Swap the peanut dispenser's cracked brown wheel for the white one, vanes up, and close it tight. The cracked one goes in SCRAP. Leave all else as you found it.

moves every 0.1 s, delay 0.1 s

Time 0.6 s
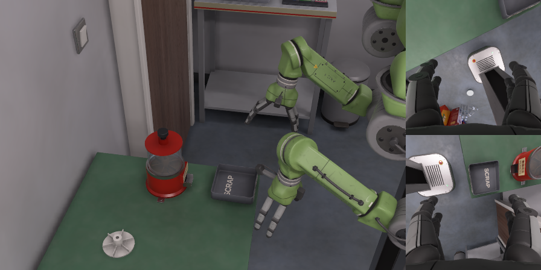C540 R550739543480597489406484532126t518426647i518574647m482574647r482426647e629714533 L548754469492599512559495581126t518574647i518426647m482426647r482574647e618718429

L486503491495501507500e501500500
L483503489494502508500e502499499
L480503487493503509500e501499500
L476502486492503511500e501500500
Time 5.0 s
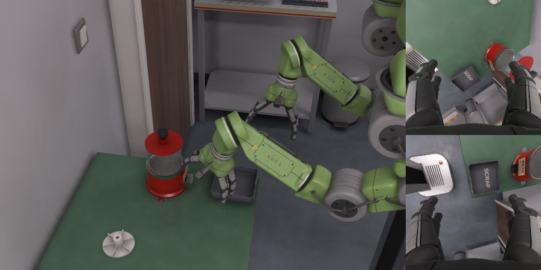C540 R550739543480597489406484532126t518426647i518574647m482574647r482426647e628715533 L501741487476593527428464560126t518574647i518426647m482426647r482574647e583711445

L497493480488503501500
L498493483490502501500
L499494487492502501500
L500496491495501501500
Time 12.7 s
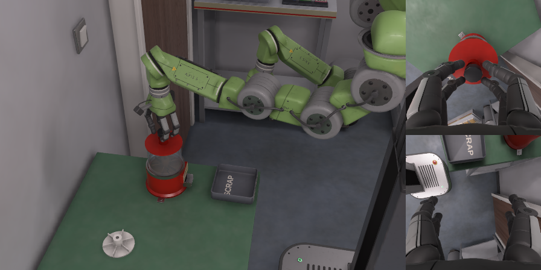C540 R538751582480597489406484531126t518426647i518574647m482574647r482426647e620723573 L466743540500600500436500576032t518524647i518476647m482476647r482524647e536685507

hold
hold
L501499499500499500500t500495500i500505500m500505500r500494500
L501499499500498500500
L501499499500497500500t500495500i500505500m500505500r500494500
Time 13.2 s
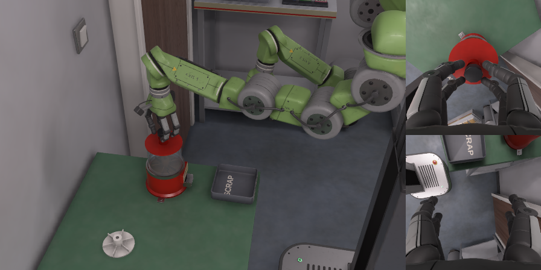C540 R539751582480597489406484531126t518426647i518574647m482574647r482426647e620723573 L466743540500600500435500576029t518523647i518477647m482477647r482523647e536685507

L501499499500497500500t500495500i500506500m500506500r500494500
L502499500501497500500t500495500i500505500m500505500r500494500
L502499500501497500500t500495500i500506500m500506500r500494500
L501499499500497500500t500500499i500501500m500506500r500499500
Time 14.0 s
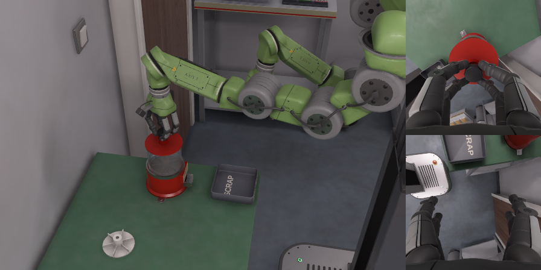C540 R539751582480597489406484531126t518426647i518574647m482574647r482426647e620723573 L466743540500600500425500566015t519516647i518485647m482487646r482514647e536684507

L501499499500448500500
L502499499500443500500i500521491m500518492r500482491e500495500
L502499499500442500500t499485494i500523490m500520491r500479490e500499501
L502498499500441500500t499483492i500525488m500522489r500476488e499500501
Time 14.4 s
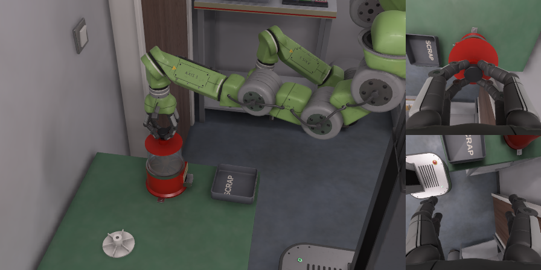C540 R538751582480597489406484531126t518426647i518574647m482574647r482426647e620723573 L466743540500600500400500491013t519515646i518485646m482488646r482512646e536682507

L502498499500441500500t499482492i500526487m500523489r500475487
L502499499500441500500m500522489e499499501
L502498499500441500500e498500501
L502498499500441500500e498500501
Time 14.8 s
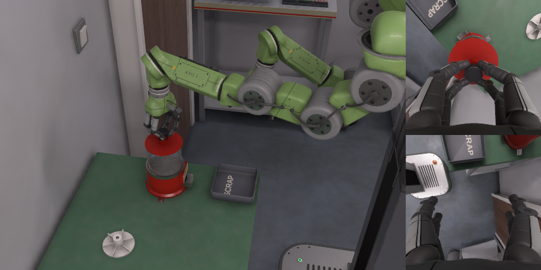C540 R538751582480597489406484531126t518426647i518574647m482574647r482426647e620723573 L466743540500600500436500424012t519514646i518486646m482488646r482512646e536681507

L503499499500441500500e499498500
L503498499500441500500e499500500
L503499500500441500500
L503498500500441500500
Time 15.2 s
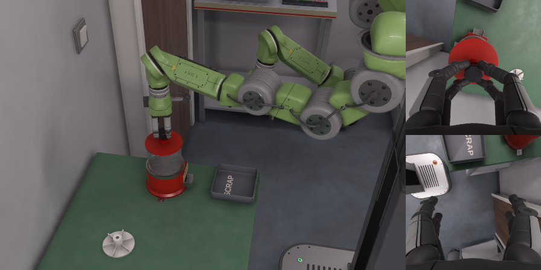C540 R538751582480597489406484531126t518426647i518574647m482574647r482426647e620723573 L466743540500600499519499402012t519514646i518486646m482488646r482512646e536681507

L503498500500441500500
L503499500500441501500
L503498500500441501500
L502498501501442500500
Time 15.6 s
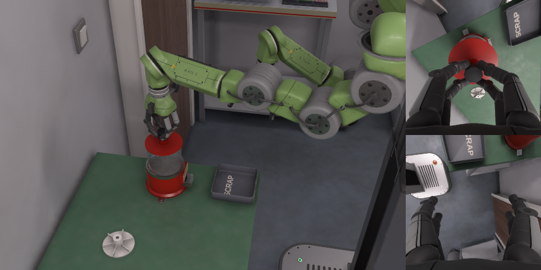C540 R538751581480597489406484531126t518426647i518574647m482574647r482426647e620723573 L466743540500600499593500464012t519514646i518486646m482488646r482512646e536675507

L502499501501442500500
L502498501500441500500
L502498501500441500500
L501498501500441500500
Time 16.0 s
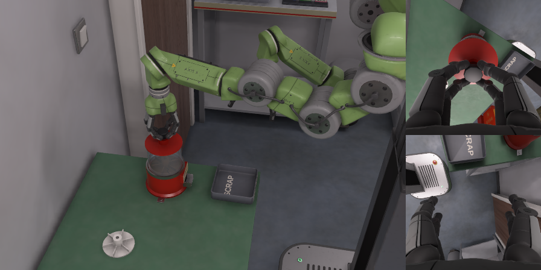C540 R539751581480597489406484531126t518426647i518574647m482574647r482426647e620723573 L466743540501600500592499539012t519514646i518486646m482488646r482512646e535674507

L501498501500441500500
L501498500500441500500
L501499500500445501500
L501499500500466501500
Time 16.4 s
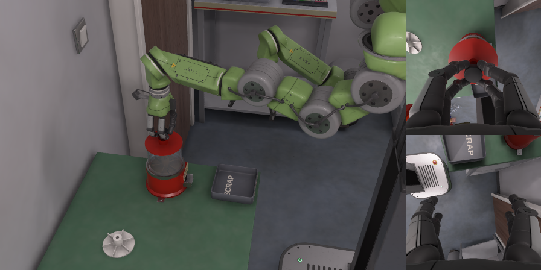C540 R539751582480597489406484531126t518426647i518574647m482574647r482426647e620723573 L466743540501600500527499596012t519514646i518486646m482488646r482512646e536674507

L501499500500488500500
Lt499485493i501522489m501518491r501480490
Lt499487494i501520491m501516493r501483492
Lt499489495i500516493m500513494r500486493
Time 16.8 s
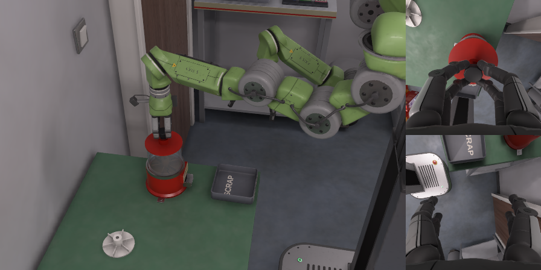C540 R539751582480597489406484531126t518426647i518574647m482574647r482426647e619723573 L466743540500600500497500600013t519514646i518485646m482488646r482512646e536674507

L501499500500501500500t500496498i500506498m500505498r500495498e499503501
L501499500500502500500t500501500i500501500m500501500r500501500e499506500
Re498500500 L501499499500503500500t500501500i500499500m500499500r500501500e499507500
Re499498500 L501499499500503500500t500502500m500499500r500501500e499506500
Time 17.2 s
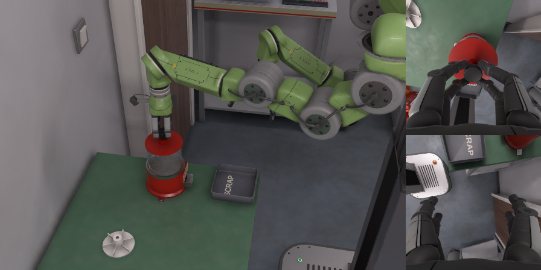C540 R539751582480597489406484531126t518426647i518574647m482574647r482426647e619724573 L466743540500600500499500600016t519515646i518483647m482486646r482514646e536675507

Re499498500 L500499499500503500500t500502500i500499500m500498500r500501500e498506500
Re499498500 L500499499500505500500t500506500i500495500m500493500r500507500e498507500
L500499499500512500500t499510500i500491500m500489500r500512500
L500500499500523500500t499506500i500492499m500489499r500512499
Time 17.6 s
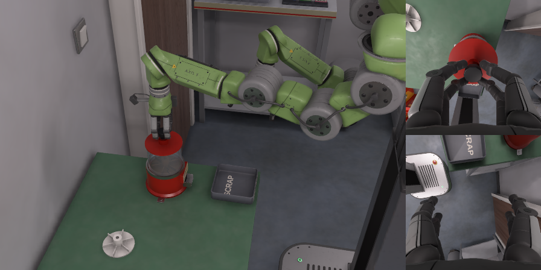C540 R539751582480597489406484531126t518426647i518574647m482574647r482426647e620723573 L466743540500600500506500600024t519520646i518480647m482482646r482518647e536678507

L501499499500539500500i500497500m500494500r500505500
L501499498500552500500m500499500
L502499498500557500500
L502499499501559500500r500499500
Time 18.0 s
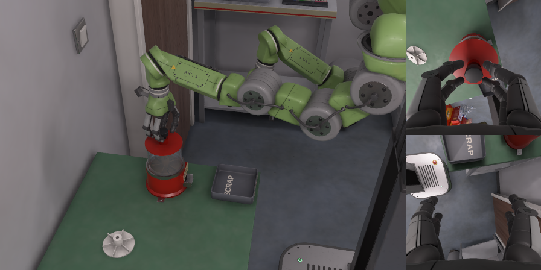C540 R538751582480597489406484531126t518426647i518574647m482574647r482426647e620723573 L466743540500600500564500577034t518525646i518475647m482475646r482526646e536681507

L501500499500559500500
L501500499500559500500
L501499500500559500500
L501499499500558500500
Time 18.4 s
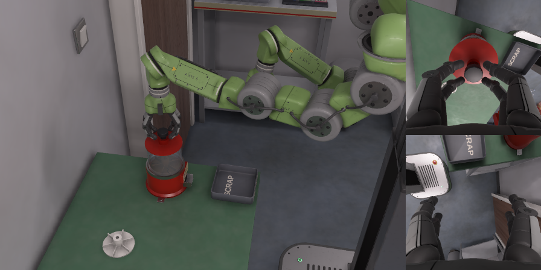C540 R539751582480597489406484531126t518426647i518574647m482574647r482426647e620723573 L466743540500600500599500487033t518525646i518475647m482475646r482525647e535685507

L501499499500559500500
L501500499500559500500
L501499499500559500500
L502499499500559500500
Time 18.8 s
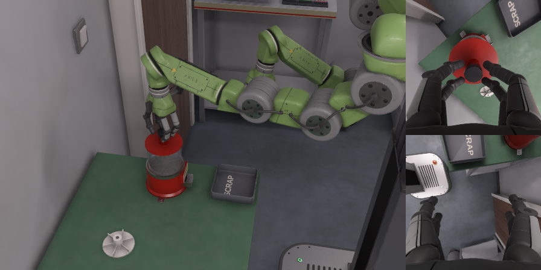C540 R539751582480597489406484531126t518426647i518574647m482574647r482426647e620723573 L466743540500600500561500421033t518525646i518475647m482475646r482525647e535688507

L502499499500559500500
L501499500500558500500
L501499500500558500500
L501500499500559500500
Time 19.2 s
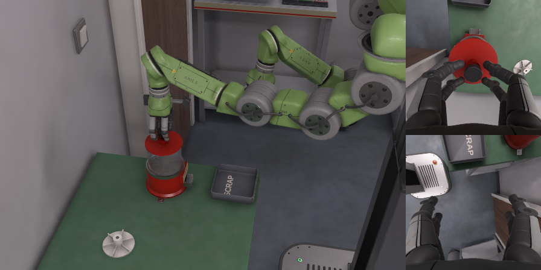C540 R539751582480597489406484531126t518426647i518574647m482574647r482426647e620723573 L466743540500600500466500406033t518525646i518475647m482475646r482525647e535691507

L501500499500559500500
L501499499500559500500
L502499499500559500500
L502499499500559500500
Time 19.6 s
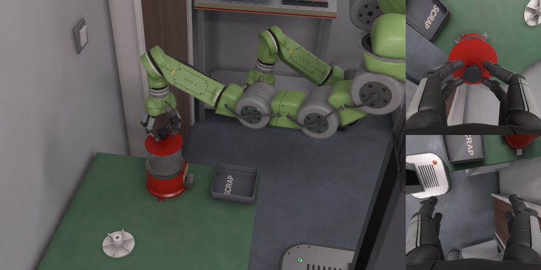C540 R539751582480597489406484531126t518426647i518574647m482574647r482426647e620723573 L466743540500600500409500458033t518525646i518475647m482475646r482525647e535692507

L501499499500559501500
L501499499500559501500
L501499499500558500500
L501499499500554500500
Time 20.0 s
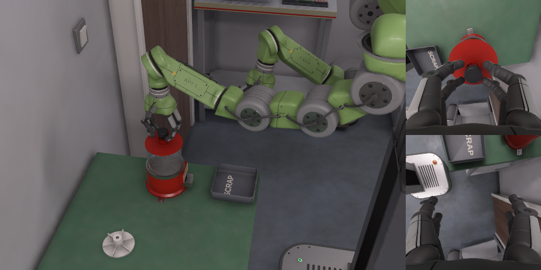C540 R539751582480597489406484531126t518426647i518574647m482574647r482426647e620723573 L466743540500600500410500544033t518525646i518475647m482475646r482525647e535695507

L501499499500534500500
L502499499500512500500
hold
hold
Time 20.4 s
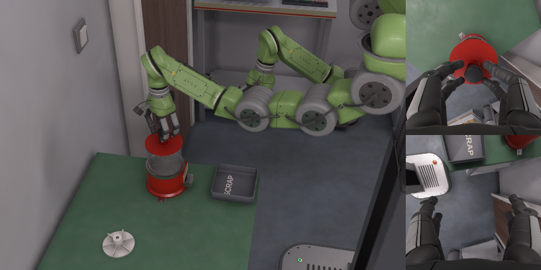C540 R538751582480597489406484531126t518426647i518574647m482574647r482426647e620723573 L466743540500600500436500577033t518525646i518475647m482475646r482525647e534695507

L501499499500499500500t500498500i500504500m500502501r500497500
L501499499500498500500t500495500i500506500m500504501r500495500
L501499500500497500500m500504500
L501499500500497500500t500495500i500506500m500506500r500495500
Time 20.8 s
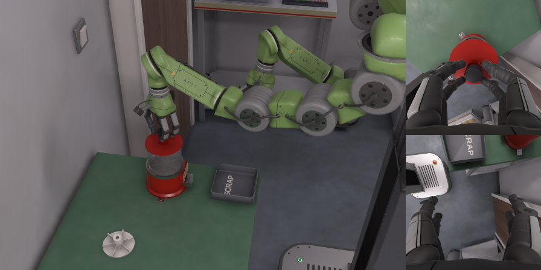C540 R539751582480597489406484531126t518426647i518574647m482574647r482426647e620723573 L466743540500600500434500575026t518521646i518479647m482478647r482522647e534695507

L501499499500497500500t500495500i500506500m500506500r500495500
L501499499500495500500t500495500i500506500m500505500r500495500
L501499499500487500500t500495500i500506500m500506500r500495500
L501499499501477501500t501500500i500502499m500502499r500499500
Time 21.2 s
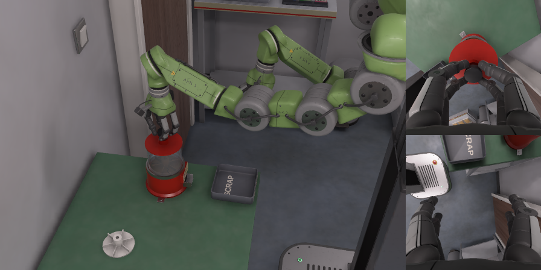C540 R539751582480597489406484531126t518426647i518574647m482574647r482426647e620723573 L466743540500600500426500567014t518515647i518485648m482483647r482517647e534695508

L502500499500462501500t500496498i500509496m500510496r500492497
L502500499500448500500t500491496i500516493m500517493r500485494
L501499499500442500500t500487494i500520490m500520491r500480491
L500499499500441500500t500488495i500519491
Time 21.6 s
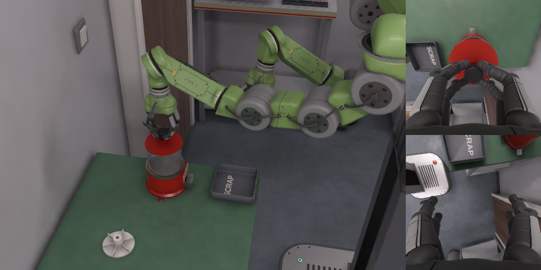C540 R539751582480597489406484531126t518426647i518574647m482574647r482426647e620723573 L466743540500600500401500513010t519514646i518488646m482485646r482515646e535694507

L501499499500441500500m500518492
L501498499500441500500
L500498499500441500500e499494500
L500498499500442500500t499490496
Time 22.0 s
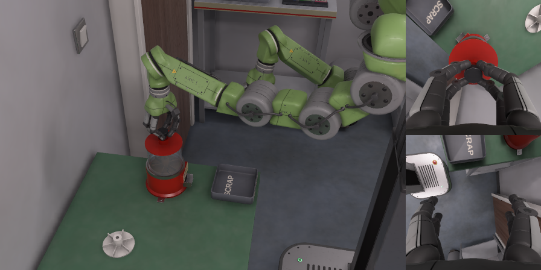C540 R539751582480597489406484531126t518426647i518574647m482574647r482426647e620723573 L466743540500600500427500431009t519513645i518488646m482486646r482515646e535691507

L500498499500442500500
L500498499500441501500
L500498499500441501500
L500498498500441500500
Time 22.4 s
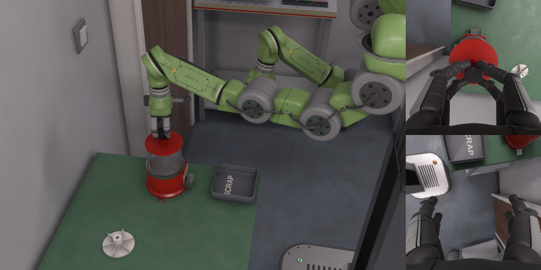C540 R539751582480597489406484531126t518426647i518574647m482574647r482426647e620723573 L466743540500600500508500400009t519513645i518488646m482486646r482515646e535688507

L500498498500441500500e499492500
L500498498500441500500
L501498498500441501500
L501498498500441501500e500493499
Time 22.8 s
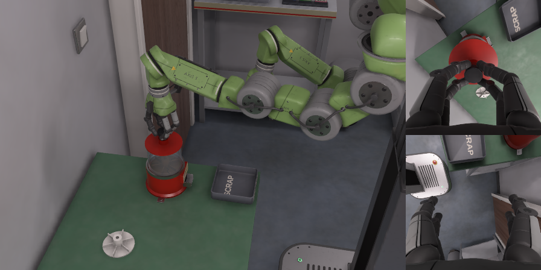C540 R539751582480597489406484531126t518426647i518574647m482574647r482426647e620723573 L466743540501600500582499443009t519513646i518488646m482486646r482515646e535684507

L501498498500441500500e499497500
L501498498500441500500
L501498498500441500500e499498500
L501498498500440501500e499503500
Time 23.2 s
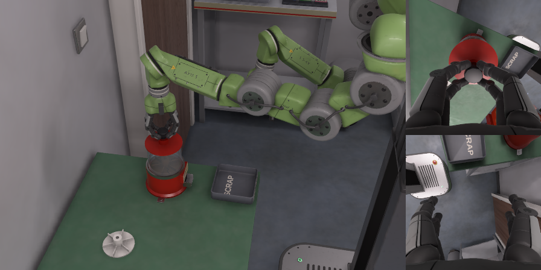C540 R538751582480597489406484531126t518426647i518574647m482574647r482426647e620723573 L466743540501600500592499539009t519513645i518488646m482486646r482515646e535682507

L501498498500441501500e499501500
L501498498500441500500e499499500
L501499498500441500500e499498500
L502499499500445500500
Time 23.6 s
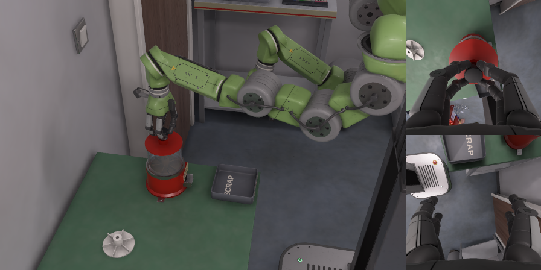C540 R539751582480597489406484531126t518426647i518574647m482574647r482426647e620723573 L466743540500600500538500593009t519513646i518488646m482486646r482515646e536682507

L502499499500466500500
L501499499500488500500
hold
hold
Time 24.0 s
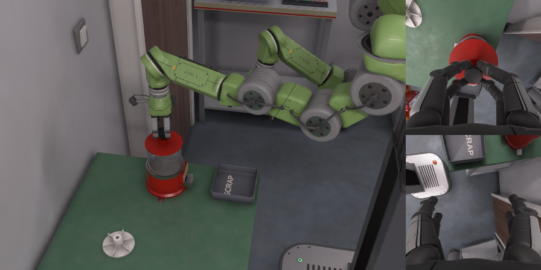C540 R539751582480597489406484531126t518426647i518574647m482574647r482426647e620723573 L466743540500600500496500600009t519513646i518488646m482486646r482515646e536680507

L501499499500501500500t500492497i500514494m500513495r500486495
L501499499500502500500t500497499i500505498m500505498r500495498
L502499499500503500500t500501500i500499500m500499500r500501500
L502499499500505500500t500501500i500499500m500499500
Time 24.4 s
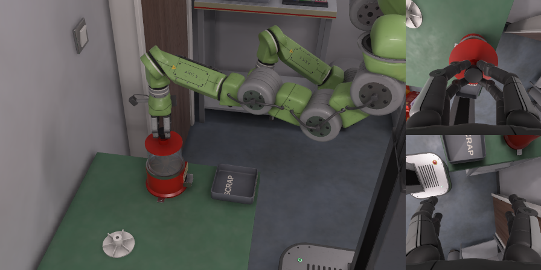C540 R539751582480597489406484531126t518426647i518574647m482574647r482426647e620723573 L466743540500600500498500600010t519513646i518487646m482485646r482516646e536680507

L501499499500514500500t500502500i500499500m500498500r500501500
Re499499500 L501499499500525500500t500503500i500498500m500498500r500501500e498507501
L502499500500540500500t499507500i500493500m500494500r500505500
L502499500500553500500t499510500i500489499m500491500r500508499
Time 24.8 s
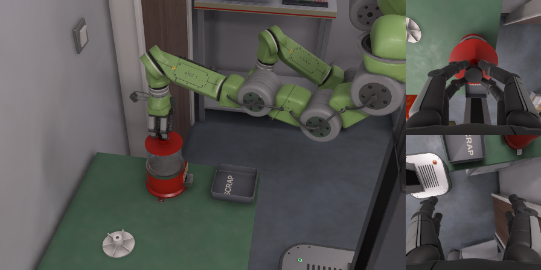C540 R539752582480597489406484531126t518426647i518574647m482574647r482426647e620723573 L466743540500600500527500596016t519517646i518484647m482483646r482519647e536682507

L501499499500558500500t499507501i500492500m500493501r500506500
L501500499500558500500r500503500
L501500499500559500500m500499500
L501499499500559500500
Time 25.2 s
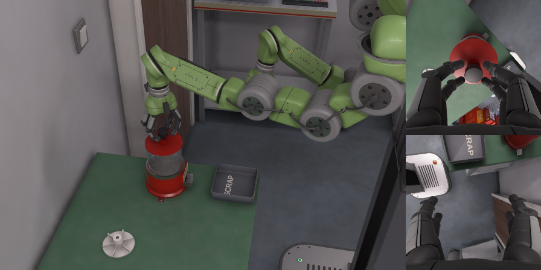C540 R539751582480597489406484531126t518426647i518574647m482574647r482426647e620723573 L466743540500600500591500541033t518525647i518475646m482475647r482525646e535685507

L501498499500559500500
L501499500500559500500
L501500499500559500500
L501499499500559500500
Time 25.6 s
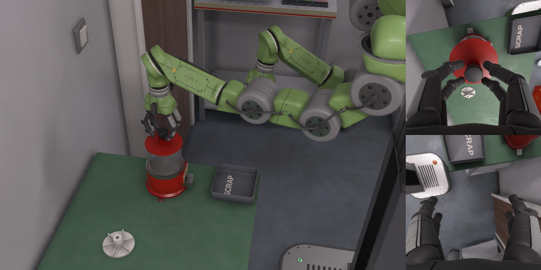C540 R539751582480597489406484531126t518426647i518574647m482574647r482426647e620723573 L466743540500600500584500445034t518525647i518475646m482475646r482525646e535689507

L502499499500559500500
L502499500500558500500
L501500499500558500500
L501499499500559500500
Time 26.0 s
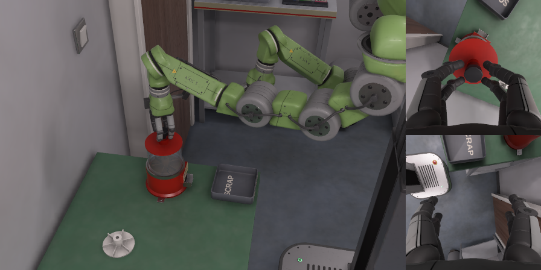C540 R539751582480597489406484531126t518426647i518574647m482574647r482426647e620723573 L466743540500600500521500402034t518525647i518475646m482475646r482525646e535691507

L501499499499559500500
L501499499500559500500
L501499499500559500500
L502499499500559500500
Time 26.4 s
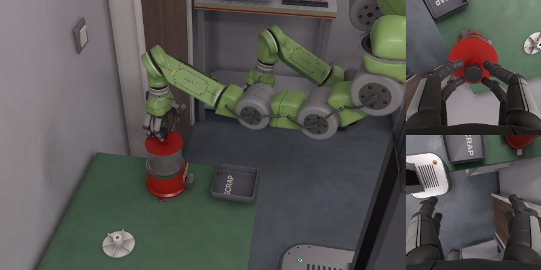C540 R539751582480597489406484531126t518426647i518574647m482574647r482426647e620723573 L466743540500600500428500430034t518525647i518475646m482475646r482525646e535694507

L502499500500559500500
L501499499500558500500
L501499499500558500500
L501500499500559500500
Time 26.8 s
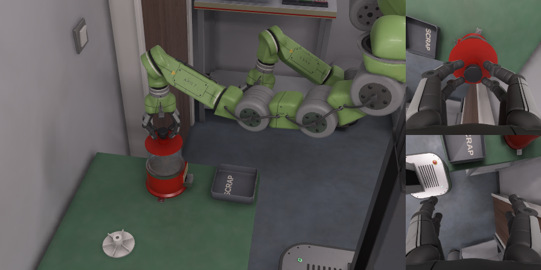C540 R539751582480597489406484531126t518426647i518574647m482574647r482426647e620723573 L466742540500600500400500500034t518525647i518475646m482475646r482525646e534695507

L501499499500559500500
L501499499500555501500
L502500499500534501500
L502499499500512500500
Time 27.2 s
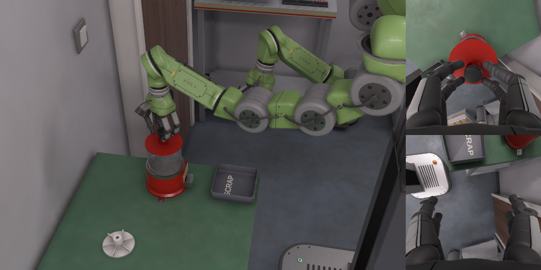C540 R539751582480597489406484531126t518426647i518574647m482574647r482426647e620723573 L466743540500600500434500575034t518525647i518475646m482475646r482525646e534697508

hold
hold
L501499499500498500500t500497500i500503500m500502500r500498500
L501499499500497500500t500494500i500505500m500505500r500496500
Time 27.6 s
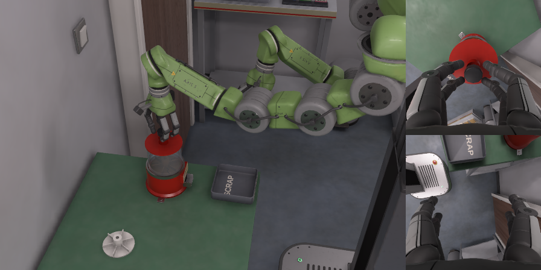C540 R539751582480597489406484531126t518426647i518574647m482574647r482426647e620723573 L466743540500600500436500576033t518525647i518475646m482475646r482525646e534697508

L501499500500497500500
L501499500500497500500t500494500i500505500m500505500r500496500
L501499499500497500500t500495500i500505500m500505500r500496500
L502499499501496500500t500495500i500505500m500505500r500496500
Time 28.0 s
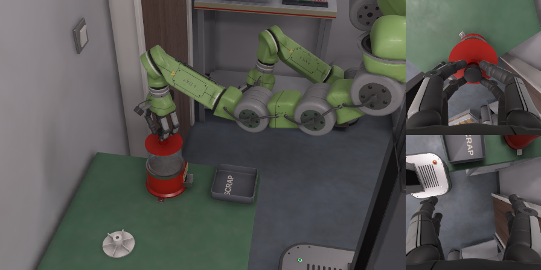C540 R539751582480597489406484531126t518426647i518574647m482574647r482426647e620723573 L466743540500600500432500573019t518516647i518482647m482482647r482520646e534696508

L502499499501488500500t500494500i500505500m500505500r500496500
L501499499500477500500t500499500i500501500m500499500r500496501
L501500499500461500500i500499499r500496500
L502500500500448500500t500494498i500505498m500507498r500497499
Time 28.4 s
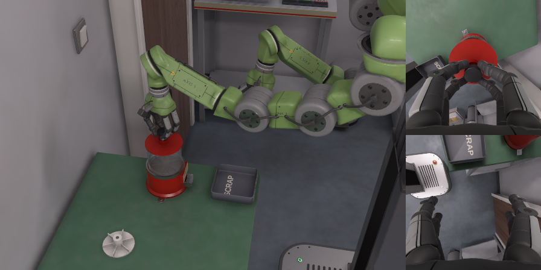C540 R539751582480597489406484531126t518426647i518574647m482574647r482426647e620723573 L465742540500600500415500553015t518515648i518484647m482481647r482516647e534696507

L502499499500443500500t500489496i500513496m500516495r500491496
L502499499500441500500t500484493i500520492m500522491r500484492
L501499500500441500500i500520491m500521491r500482492
L501499500500441500500
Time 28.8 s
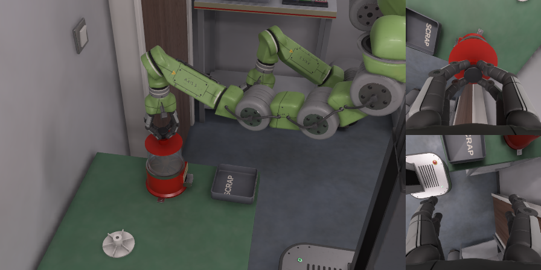C540 R539751582480597489406484531126t518426647i518574647m482574647r482426647e620723573 L466743540500600500405500469010t519513647i518486646m482485646r482514646e535694507

L501499500500441500500i500519492r500484493e499495501
L501499500500441500500i500518492m500519492
L501498500500441500500
L501498499500441500500
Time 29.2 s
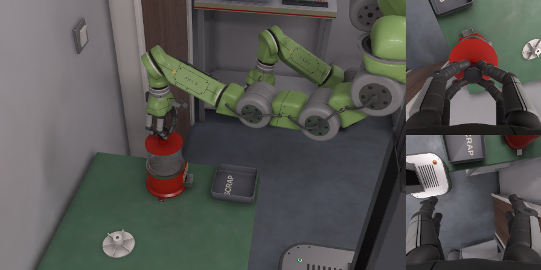C540 R539751582480597489406484531126t518426647i518574647m482574647r482426647e620723573 L466743540500600500475500403010t519512646i518487646m482486646r482514645e535691507

L500499499500441500500
L500499499500441500500
L501498499500441500500e500493500
L500499499500441500500
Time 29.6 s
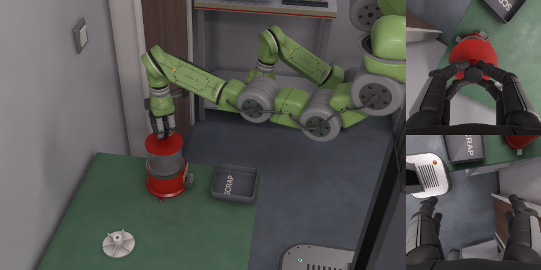C540 R539751582480597489406484531126t518426647i518574647m482574647r482426647e620723573 L466743540500600500559500420010t519512646i518487646m482486646r482514645e535687507

L500499499500441500500
L501498499500441501500
L501499499500441501500
L501499499500441500500e499493500
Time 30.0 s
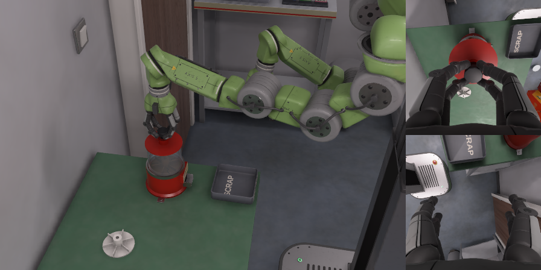C540 R539751582480597489406484531126t518426647i518574647m482574647r482426647e620723573 L466743540500600500600500496010t519513646i518487646m482486646r482514645e536683507

L501498499500441500500e498499500
L501499499500441500500e499501500
L501499499500441501500e499500500
L501499499500441501500e499501500
